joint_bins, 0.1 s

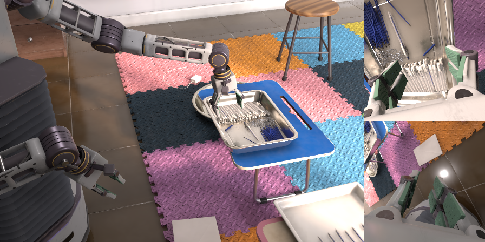R joints 39 27 -58 101 61 -71 -118, 509 52 503, 6 53 -85, -9 -84 -53, 32. L joints 19 47 -1 53 41 -72 -67, 523 734 369, 13 12 -98, -66 -73 -18, 88. Torso joints 22. Camera 1121 -551 1252, -45 70 -56, 86 52 -3

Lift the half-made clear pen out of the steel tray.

128 128 128 128 128 128 128 73 128 127 129 128 127 128 128 200 128
